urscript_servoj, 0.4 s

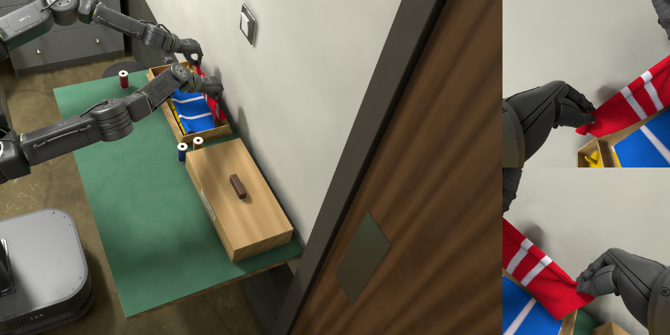R joints 102 4 -119 53 -118 42 -107, 757 -21 137, 33 0 -94, 94 1 33, 0, tips 12 31 106, 20 41 105, 7 42 106, -8 36 47, -18 35 43. L joints 102 24 -115 66 57 -39 68, 756 155 136, 33 1 -95, -95 -1 -33, 0, tips 13 -34 105, 21 -42 105, 6 -41 107, -9 -36 47, -18 -35 43. Torso joints 623. Base. Camera 229 -1163 1335, 33 53 -78, 91 -41 11
servoj([1.7818, 0.0769, -2.0818, 0.9301, -2.0613, 0.7395, -1.8620]) # right
rq_move(255) # right
set_thumb([0.012, 0.031, 0.106]) # right
set_index([0.020, 0.041, 0.105]) # right
set_middle([0.007, 0.042, 0.106]) # right
set_ring([-0.008, 0.036, 0.047]) # right
set_little([-0.018, 0.035, 0.043]) # right
servoj([1.7836, 0.4258, -2.0134, 1.1456, 0.9871, -0.6888, 1.1808]) # left
rq_move(255) # left
set_thumb([0.013, -0.034, 0.105]) # left
set_index([0.021, -0.042, 0.105]) # left
set_middle([0.006, -0.041, 0.107]) # left
set_ring([-0.009, -0.036, 0.047]) # left
set_little([-0.018, -0.035, 0.043]) # left
set_torso([0.623])
set_base([0.000, 0.000, 0.0000])

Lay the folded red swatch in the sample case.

servoj([1.7632, 0.2018, -2.0686, 1.2785, -2.2440, 0.8721, -1.6314]) # right
set_thumb([0.015, 0.055, 0.096]) # right
set_index([0.017, 0.032, 0.101]) # right
set_middle([0.004, 0.032, 0.100]) # right
set_ring([-0.008, 0.036, 0.046]) # right
servoj([1.7571, 0.5540, -2.0361, 1.4559, 0.8113, -0.7953, 1.3926]) # left
set_thumb([0.014, -0.056, 0.096]) # left
set_index([0.018, -0.034, 0.101]) # left
set_middle([0.004, -0.030, 0.100]) # left
set_base([0.000, 0.000, -0.0002])
